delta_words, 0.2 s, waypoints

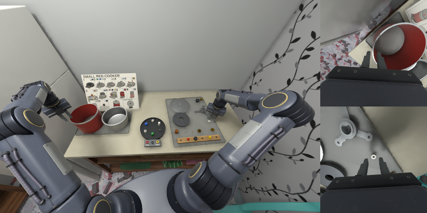R 379 642 477, 0 100 0, 90 0 -45, 32. L -574 539 398, 0 100 -1, 67 0 74, 18. Base. Head -14 47. Camera 1504, 0 74 68, 100 0 0

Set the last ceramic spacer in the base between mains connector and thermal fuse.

R left 2 down 17 near 1 tipaway 0 L right 0 B500500500
